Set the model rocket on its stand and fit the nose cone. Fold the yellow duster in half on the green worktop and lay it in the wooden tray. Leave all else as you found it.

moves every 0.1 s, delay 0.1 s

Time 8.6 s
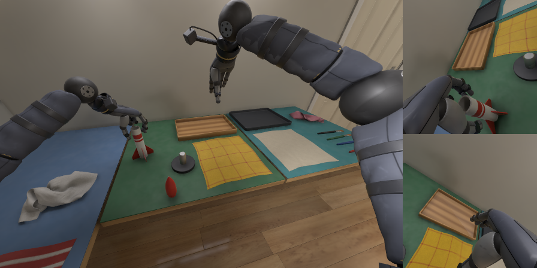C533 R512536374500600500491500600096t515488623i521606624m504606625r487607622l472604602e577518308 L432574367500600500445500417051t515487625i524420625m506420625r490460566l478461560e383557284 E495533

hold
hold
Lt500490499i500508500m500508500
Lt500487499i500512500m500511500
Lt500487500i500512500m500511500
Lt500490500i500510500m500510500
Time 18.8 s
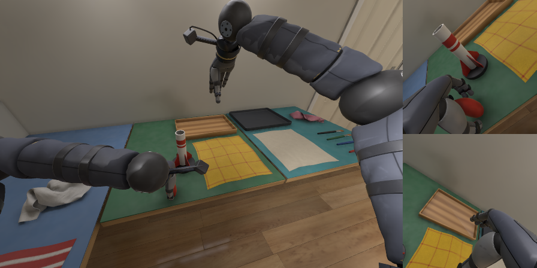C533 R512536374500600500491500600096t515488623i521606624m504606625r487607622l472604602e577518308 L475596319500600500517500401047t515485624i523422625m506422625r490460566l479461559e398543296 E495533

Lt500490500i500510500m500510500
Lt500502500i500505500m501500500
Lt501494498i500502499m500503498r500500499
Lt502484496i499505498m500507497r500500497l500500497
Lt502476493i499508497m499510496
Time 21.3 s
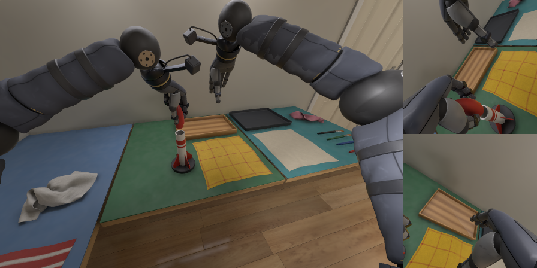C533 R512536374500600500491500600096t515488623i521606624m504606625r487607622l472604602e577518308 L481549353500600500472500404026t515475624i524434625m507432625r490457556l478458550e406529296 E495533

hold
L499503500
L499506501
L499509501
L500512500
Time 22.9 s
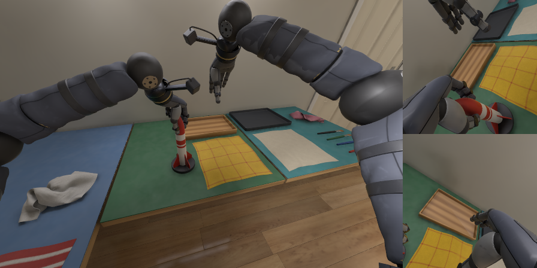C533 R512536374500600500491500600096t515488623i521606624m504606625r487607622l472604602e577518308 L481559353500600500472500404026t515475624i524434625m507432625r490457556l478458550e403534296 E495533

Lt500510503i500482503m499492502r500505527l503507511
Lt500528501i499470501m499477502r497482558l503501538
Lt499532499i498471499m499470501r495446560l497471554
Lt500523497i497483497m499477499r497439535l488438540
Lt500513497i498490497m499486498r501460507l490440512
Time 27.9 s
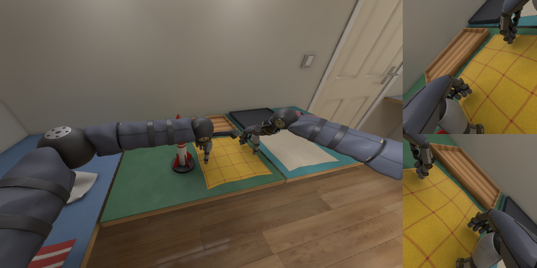C533 R554599375500600501456499590065t514507625i521587626m504587625r488588622l472590609e618554292 L505599362500600501494501400065t515493624i521413626m504413625r488412622l472410609e427546308 E495533

R500506500 L500507500
R500503500 L500502500
hold
Rt501499500
hold
Rt501502500i500497500m500496500r500496500l501497500 Lt500496500i500503500m500504500r500504500l500505500
R501501498t501503500m500495500r500495500l501496500 L500501499t500495500i500504500m500505500r500505500
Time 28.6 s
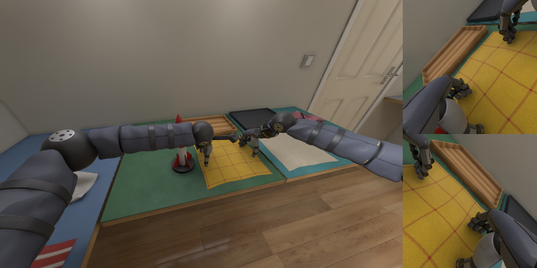C533 R554601375500600501456499590066t514507625i521587626m504587625r488588622l472590609e618555292 L505602362500600501494501400065t515493624i521413626m504412625r488412622l472410609e427548309 E495533

R501501497i500497500m500495500r500495500l500496500 L501500498m500505500r500505500l500505500
R501501497t500504500i500496500m500495500r500495500l500496500 L501500497t500495500i501504500m500505500r500505500l500505500
R500501497t501504500i500496500m500495500r500495500l500496500 L501500497t500495500i501504500m500505500r500505500l500505500
R500501496t501504500i500496500m500495500r500495500l500496500 L501500497t501495500i500505500m500505500r499505500l500505500
R501501496t501504500i500495500m500495500r500495500l500496500 L501501497t501496500i500505500m500505500r499505500l500505500
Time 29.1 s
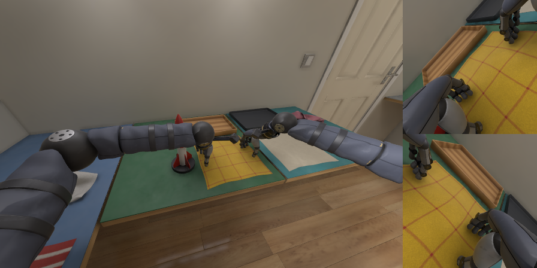C533 R555601374500600501455499590054t514511624i521582626m504579625r488580622l473582609e619555291 L505601360500600501494501400053t514488624i521419626m504420625r488420622l472420609e427548308 E495533

R501501496t502504500i500495500m500495500r500495500l500496500 L501501497t501496500i500505500m500505500r500505500l500505500
R500501496t502504500i500495500m500495500r500495500l500496500 L501500497t501496500i500506500m500505500r500505500l500505500
R500501497t502504500i500494500m500495500r500495500l500496500 L502500497t501496500i500506500m500505500r500505500l500505500
R500500497t502504500i500494500m500495500r500495500l500496500 L502501497t501496500i500506500m500505500r500505500l500505500
R500500496t502504501i500493500m500495500r500495500l500496500 L501501497t501496500i500506500m500505500r500505500l500505500
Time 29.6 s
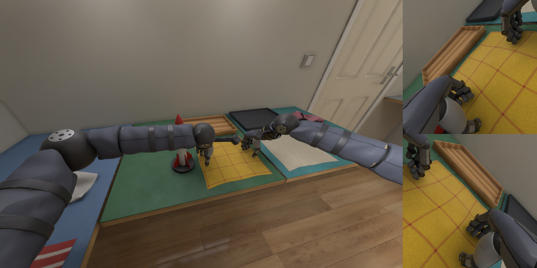C533 R555601372500600501455499589040t513518624i521575626m504571625r488572622l473576609e620555290 L506601359500600501494501400039t514482624i521428626m504427625r487428622l472428609e427548308 E495533

R501501496t501504500i500493499m500495500r500495500l500496500 L501501496t501496500i500507500m500505500r500505500l500505500
R501501497t501505500i500493499m500495500r500495500l500496500 L501501496t500496500i500508499m500505500r500505500l501505500
R501501497t501505500i500494500m500495500r500495500l500495500 L501501496t500496500i500509499m500505500r500506500l501505500
R500501497t501504500m500495500r500495500l500495500 L501501496t500496500i500508499m500505500r500506500l500505500
R500501497t501504500i500495500m500494500r500495500l500495500 L501501496t500496500i500507500m500505500r500506500l500505500
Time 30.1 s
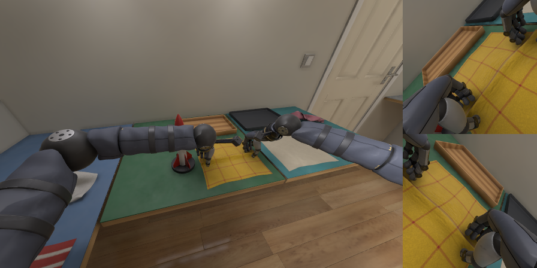C533 R555601370500600501456499590024t514525624i521565625m504563626r488564622l472569609e621555289 L507601357500600502494502400026t515476624i521435626m504435626r487436622l473436609e427548308 E495533

R500501496t501505500i500494500m500494500r500495500l500494500 L501501497t500496500i500507499m500505499r500506500l500505500
R500501496t501505500i500493499m500494499r500495500l500494500 L501501496t500495500i500503499m500506500r500506500l500505500e502496500
R500501496t502505500i500494499m500494499r500494500l500494500 L502501496t500495500m500505500r500506500l500505500
R501501496t501505500i500494500m500495500r500494500l500494500 L502501496t501495500m500505500r500506500l500505500
R501500497t502504500i500496500m500496500r500494500l500494500 L501501497t501495500m500505500r500506500l500505500
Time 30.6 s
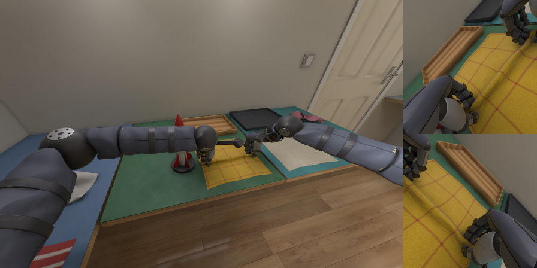C533 R556601368500600502456499590008t513532624i521557625m504554625r488556622l472560609e622556287 L507602355500600502495502400012t514469624i521440625m504444626r487446622l472444609e427547308 E495533

R500500497t501504500i500494500m500495500r500494500l500494500 L501501497t501495500m500505500r500505499l500505500
R500501496t501505500i500493499m500495500r500495500l500494500 L501501496t501495500m500506499l500504500
R501501496i500493498l501495500 L501501496t501495500m500501499
R501501498499500500500t500506500m500498499 L501501498t500495500
Rt500504499i500497499m500497498 Lt500495500
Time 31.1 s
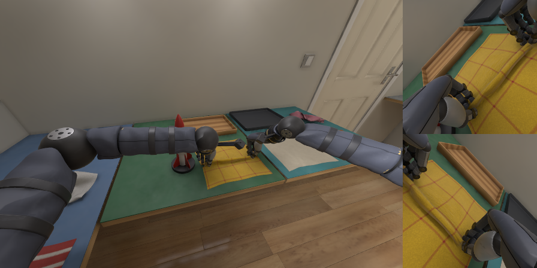C533 R556601366500600502456498590000t515536625i521551626m504551627r488548622l472550610e623556286 L508601353500600502494502400002t515462624i521440625m504448626r487453621l472451609e428547308 E495533

Rt501510497i499495498m500495497 Lt500495500
Rt502515495i499491497m501493497 Lt500494500
Rt502516494 Lt501494500
Rt502516495 Lt501496498i500501499m500502499r500496500l501496500
Lt501490497i499506499m500505499r500498500l501498500
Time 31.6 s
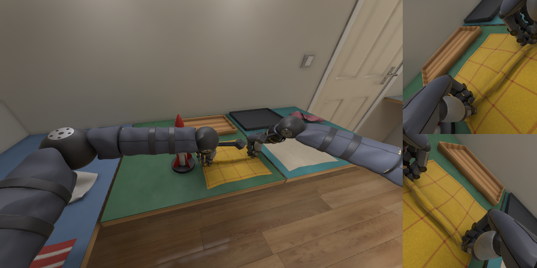C533 R556601366500600501456499590000t515536625i522550626m504550626r488547622l473549610e623556286 L508601353500600501494501400000t514458626i521440625m504446626r487453621l472451609e428547309 E495533

Rt501516495 Lt502486495i499508498m500506498
Lt501486495
R500500500 L500500500m501506498
R499498500 L500498500
R499492501e499494501 L500491502
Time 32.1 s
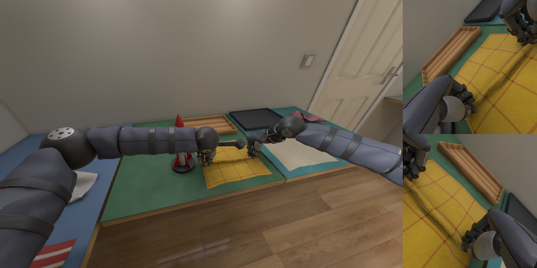C533 R556601366500600501456499590000t515536625i522550625m504550626r488547622l473549610e623556286 L508601353500600501494501400000t515456625i521442625m504447626r487451621l473449609e428547308 E495533

R498482504502500501500 L500482505501499501500
R497472508503500501500 L499473508502499501500
R496467511503500501500 L498466511503500501500
R495467513503500501500 L497467512504500501500
R497475510503500500500 L497475510
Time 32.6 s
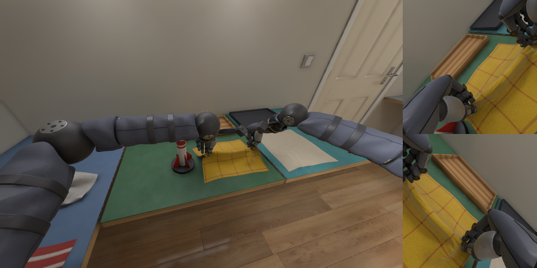C533 R554589370498600505456495590000t515536625i522550625m504549626r488547622l473549610e621552288 L507589357499600505495505400000t515456625i521442625m504447626r487451621l473449609e428542308 E495533

R498484506 L498485506
L499493502501500500500
hold
R500500500
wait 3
L500501500
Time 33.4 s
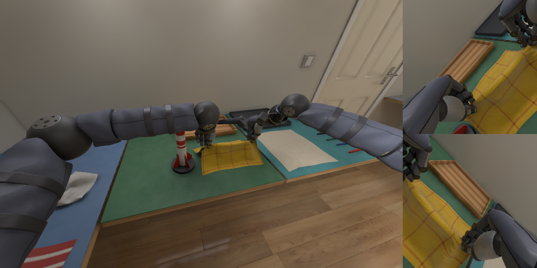C533 R554583372498600507456493589000t515536625i522550625m504549626r488547622l473549610e620550290 L507583360498600507495507400000t515456625i521442625m504447626r487451621l473449609e429538307 E495533

hold
hold
hold
R499492505 L499493505
R497483511501500500500 L497484511e502491497
R494472518502500501500e487488512 L495472518501500500500e503486496
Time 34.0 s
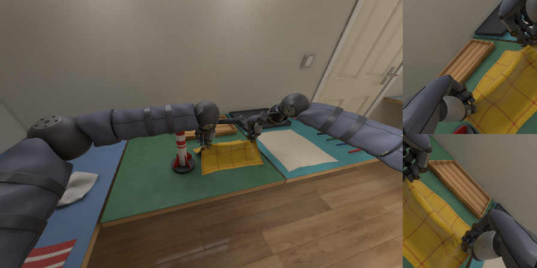C533 R554582373498600507456493589000t515536625i522550625m504549626r488547622l473549610e619550290 L506582361498600507495507400000t515456625i521442625m504447626r487451621l473449609e429538307 E495533

R493465522502500501500e484483514 L493464523502500501500
R494463522503500500500 L494462522503500501500
R495469519503500500500 L495469518504500501500
R496483514504500501500 L496484514505500501500
R498500508504500501500 L497501509504500501500
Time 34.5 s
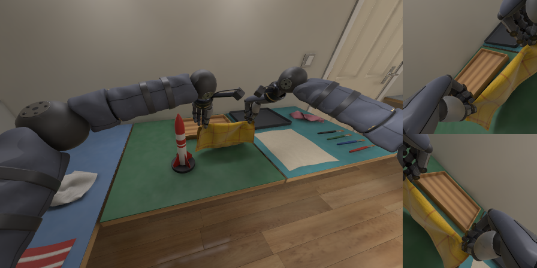C533 R551564384497599511456489589000t515536625i522550625m504549626r488547622l473549610e611542298 L504564371497599511495511401000t515456625i521442625m504447626r487451621l473449609e432530305 E495533

R501516496504500501500 L501515496504500501500
R505526484504500501500 L505525483503500500500
R508529474 L507530474502500500500e492507501
R508530469501500501500 L508531469e495505501
R508531468501500501500 L508530468501500501500
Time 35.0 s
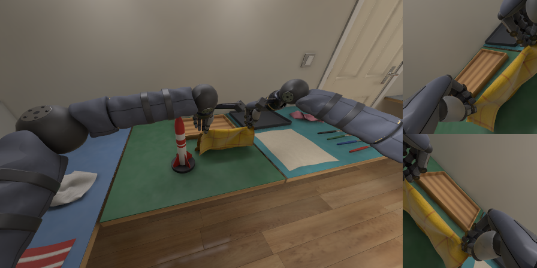C533 R552572380496598517456483588000t515536625i522550625m504549626r488547622l473549610e617547292 L505573367496598517495517402000t515456625i521442625m504447626r487451621l473449609e429533306 E495533

R508531468502500501500 L508530468502500501500
R509529468503500501500 L508529468503500501500
R509527468504500501500 L509527468504500501500
R508524469504500501500 L508525469504500501500
R507522472503500501500 L507522472504500501500e511505503
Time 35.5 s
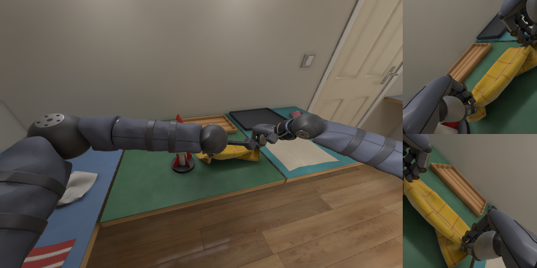C533 R557589363494597523456477587000t515536625i522550625m504549626r488547622l473549610e629554276 L509589350494597522494522403000t515456625i521442625m504447626r487451621l473449609e430538307 E495533

R506518477502500501500 L506518477503500501500e512503502
R505513481502500501500 L505513481
R503509486 L504509486500500501500
R502506490 L503506491
R501503495 L501503495
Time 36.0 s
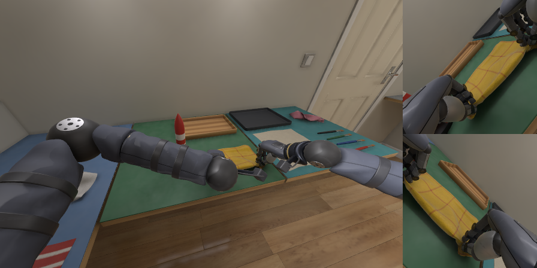C533 R560598351492596528457472586000t515536625i522550625m504549626r488547622l473549610e634557263 L512598338493596527494527404000t515456625i521442625m504447626r487451621l473449609e435541309 E495533

L500501498500500500500
hold
hold
Rt501513496i499495498m500497498r500502500l499502500 Lt501490497i500504499m500503498r500498501l499498500
Rt501501498i499507501m499509500r500508500l497512501 Lt500504499i500495500m500493499r500490501l498490501
Rt500487499i500520501m499520500r499524500l498520501 Lt500520500i500486500m500481500r499480501l499480501
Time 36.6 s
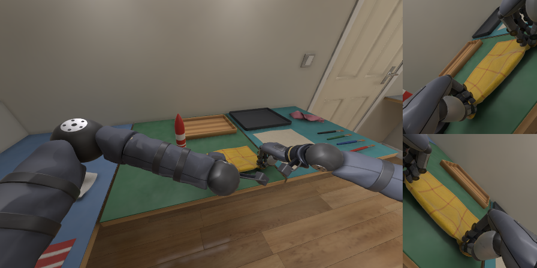C533 R560598349492596527457472586000t515536625i522549625m504549626r488548622l473549610e635557262 L513599337492596527494527404000t515456625i521442625m504447626r487450621l473449609e436541309 E495533

Rt500482500i500524501m500522500r500525500l500523500 Lt500525499i500483500m500485499r500477500l500482500
Rt500484500i500519499m500515499l502515499 Lt500520500m500486500r501486499l501488499
Ri500510499m500508499r501508499l501508499 Lr501493499l501491499
Ri500504499l501504499
Rr500501500 Lr500498500
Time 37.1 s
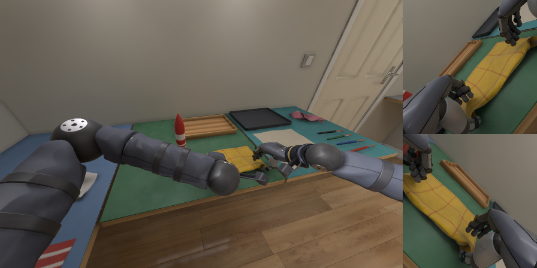C533 R560598350492596527457472586040t515519624i521574626m504573625r488575622l472575610e635557262 L513599337492596527494527404040t515480624i521425625m504426626r488426621l472426610e436541309 E495533

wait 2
R500500499 L500500499
L500499499
R501499498 L501498498
R501497496 L501498496
R501495495498500499500 L501496495498501499500
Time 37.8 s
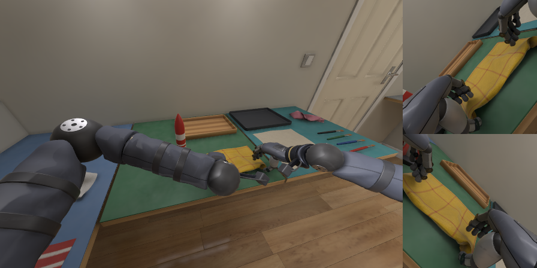C533 R560598349492596527457472586042t515518624i521575625m504575625r488576622l472578609e635557261 L513598336492596527494527404042t515482625i521425625m504425626r488424621l472422609e436541309 E495533

R501493494495501498500 L501493494495501499500
R501491495492501498500 L501491495492501498500
R500489497489501498500 L501489497489501497500
R500489499489501497500 L500489499489501497500
R499491500491500497500 L499491500492500498500
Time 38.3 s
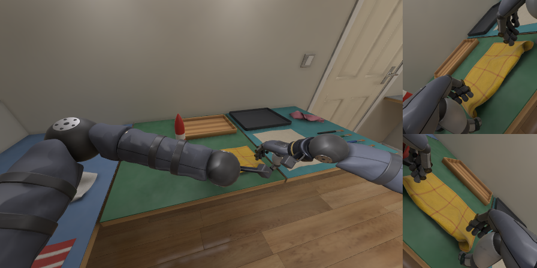C533 R561594346495599516458484589042t515518624i521575625m504575625r488576622l472578609e634556264 L514594333496599516493516401042t515482625i521425625m504425626r488424621l472422609e434540308 E495533

R500494501495500499500 L500494500495500499500
R500497500498500500500
hold
hold
hold
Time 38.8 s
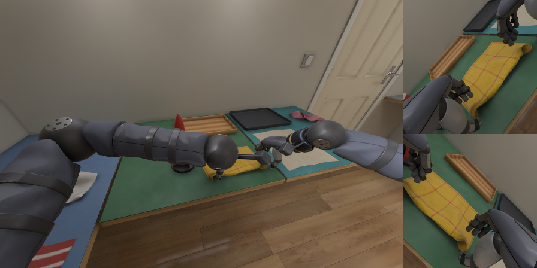C533 R561592346498600507457493590042t515518624i521575625m504575625r488576622l472578609e633555268 L514592333498600507493507401042t515482625i521424625m504425626r488424621l472422609e432540308 E495533

R499503504498500499500t500495500i500505500m500505500r500505500l500505500 L499503504497500499500t500505500i500495501m500495500r500495500l500495500e497501500
R498507508495500499500 L498507508495500498500e494504500
R497512511493500498500e492495517 L496512512493500498500i500497500
R496515512493500498500e491496519 L496516512493500498500
R497514509495500498500 L497515509495500499500
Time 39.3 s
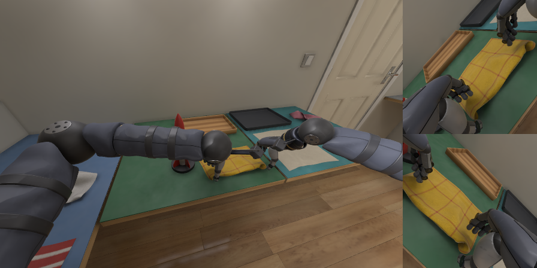C533 R560595349500600499457501590051t515514624i521580625m504580625r488580622l472582609e631554272 L513596337500600499493499400051t515486625i521420626m504420626r488419621l472418609e430542308 E495533

R499513504497500499500 L499512504497500499500
R500508502 L500508501
R500504501 L500504500500500500500
R500502500
L500501500
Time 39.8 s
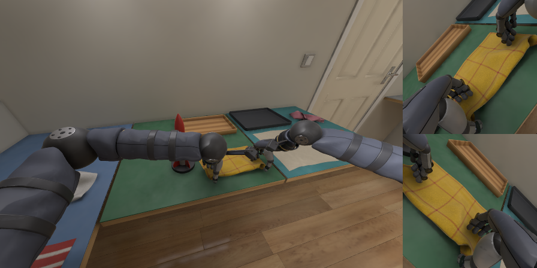C533 R559600351501600495457505590052t515513624i521580625m504580625r488581622l472582609e628554277 L513600338501600495493495400051t515486625i521420625m504420626r488419621l472418609e429546309 E495533

Lm500499500
Rm501501500
hold
Lm500499500
hold
R500501500
Lm500499500
hold
hold
R500501500 Lm500499500
R500502500m500500501 L500501500r500500501
L500502500
Ri499500500
R500503500 Lm500498500
hold
Li500499500r500499499
Ri501500500m499501500 Lm500499501
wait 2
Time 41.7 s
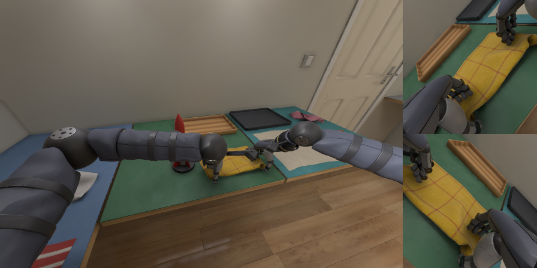C533 R560601351501600496457504590052t515513624i521580625m504580625r488581622l472582609e629554277 L513601338501600496493496400052t515487625i521420625m504419625r488419621l472418609e429547309 E495533

Rm500501501 Lr500501500
R501502499 Lm501499501
R501502497 L500502499
R502502494m500501501 L501502496i501500500
R503503490 L502502493m500500501
R503503488 L503502491
R503503489m501496500 L503502492i499500500
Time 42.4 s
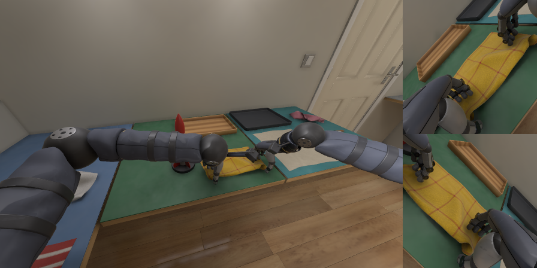C533 R560600349501600497457504590054t515513624i521580625m503584626r488581622l472582609e630555274 L513601337501600496493496400053t515487625i522419625m504417626r488419621l472418609e429546309 E495533

R502503492 L502502494m500504500
Rm501495499
Ri499500500m500495499 Lm500506499
Rm500495500
Lm500506499
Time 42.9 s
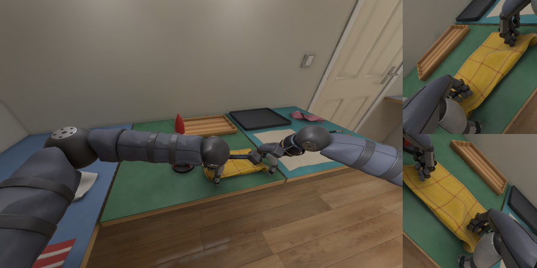C533 R561601346501600496457504590053t515513624i521581625m504581625r488581622l472582609e631555272 L513600335501600496493496400053t515487625i521419625m504417626r488419621l472418609e430546309 E495533

Ri500499500 Lm500505499
Lm500504500
hold
Rm500498500 Li501501500
hold
R501502498t500505500i500495500m500495500r500495500l500495500 L501502499t500495500i500505500m500505500r500505500l500504500
R501502497t500504500i500498500m500499500r500494500l500494500 L501502497t500498500i500501500m500501500r500506500l500506500
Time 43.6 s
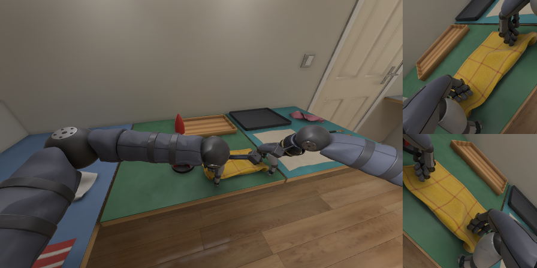C533 R561601346501600496457504590052t515513624i521580625m504580625r488580622l472582609e631555272 L514601335501600496493496400050t515487625i521420625m504422625r488420621l472418609e430546309 E495533

R502502494t500508500i500496500m500498500r500494500l500495500 L501502495t500494499i500503500m500502500r500506500l500506500
R503502491t500501500i500499500r500496500l500496500 L502502493t500498500i500503500m500502500r500501500l500501500
R503502488t500504500i500496500m500497500 L502501491t500497500i500503500m500502500r500502500l500502500
R503502487t500499500i500497500m500497500r500502500l500502500 L503501490t499500500i500502500r500499500l500499500
R503501487t500503500m500499500r500499500l501500500 L503500490t500496500i500502500m500501500r500503500l500503500
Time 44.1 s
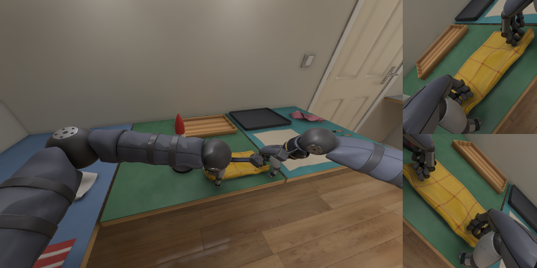C533 R562601342501600496457504590043t515520624i521579626m504577625r488573622l472575609e632555269 L514601332501600496493496400043t515481624i521424625m504422625r488426621l472424609e430546309 E495533

R503498489500500500500t500498500m500499500r500502500l500503500 L503497492500500500500t500501500i500501500m500503500r500498500l500498500
R502494492502500501500r500502500 L502493495502500501500
R500489497505500501500i500497499 L500489499505500502500
R499486501506500502500i500499500 L499487501507500502500e504485498
R499488503506500502500 L499489502506500501500
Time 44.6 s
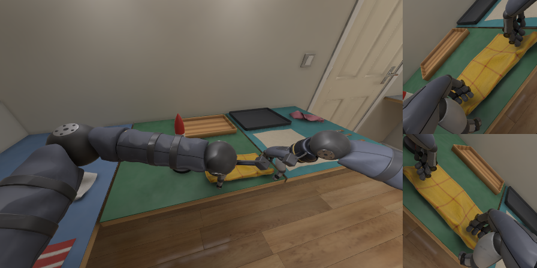C533 R563597338500600501457499590042t515518624i521575625m504576625r488576622l472578609e634555263 L515597329499600501493501400041t515482624i521425625m504425625r488424621l472422609e432544309 E495533

R499492503505500501500 L499492502505500501500
L500496502
L500499501
hold
hold
R502504500501503500500 L497504500501503500500
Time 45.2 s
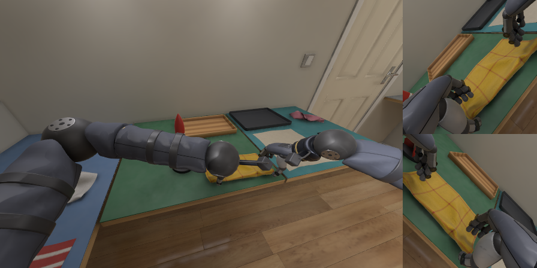C533 R563594339498600507457493590042t515518624i521575626m504576625r488576622l472578609e635555262 L515594331498600507493507400041t515482624i521425625m504425625r488424621l472422609e433540308 E495533

R503509500502505501500 L495509500502505500500
R503512500502505501500 L494513500502506501500
R502513500502505500500 L495514500502505501500
R502511500 L497511500501503500500
R501507500501501500500 L499507500
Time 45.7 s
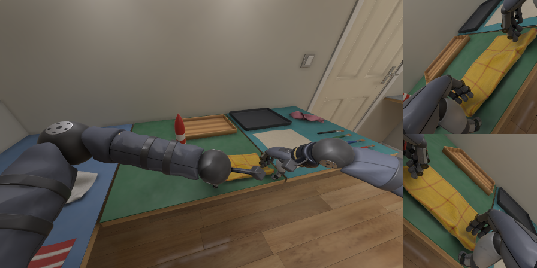C533 R564599340498600510465490593042t515518624i521575626m504576625r488576622l472578609e635556260 L512599331498599510485509402041t515482624i521425625m504425625r488424621l472422609e429543308 E495533

hold
hold
hold
R499502502t500504500i500495500m500495500r500495500l500495500 L500502502t500496500i500505500m500505500r500505500l501504500
R499502503 L500502503
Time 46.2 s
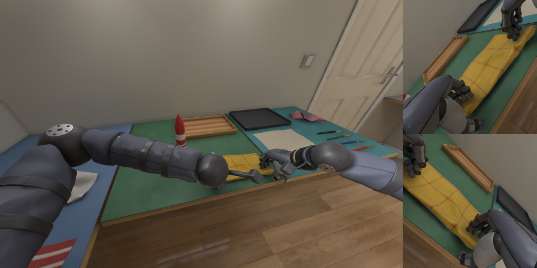C533 R564601340498599511465489593042t515518624i521575626m504576625r488576622l472578609e635557260 L512601331498599510484510402041t515481624i521425625m504425625r488424621l472422609e429544308 E495533

R499502504i500494500m500495500r500495500l500495500 L500502504t500495500i500505500m500505500r500505500l500504500
R498502504t500505500i500494500m500495500r500495500l501495500 L500502506i500505500m500505500r500505500l500504500
R498502505i500494500m500495500r500495500l501495500 L501502506t500495500i500505500m500505500r500505500l500504500
R498502505t501506500i500494500m500495500r500495500l500495500 L501502505t500494500i500505500m500505500r500505500l500505500
R499502505t501506500i500494500m500495500r500495500l500495500 L501502505i500505500m500505500r500505500l500505500
